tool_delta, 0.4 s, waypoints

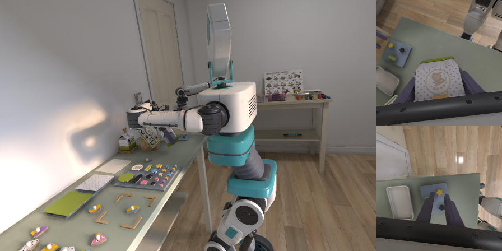R -81 456 1451, 0 100 0, 85 0 -53, 27. L -162 448 1226, 35 91 23, 26 14 -95, 81. Base. Camera 1377, -4 29 96, 99 12 0

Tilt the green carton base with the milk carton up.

R500500500 L495486496514526479497 B500500500
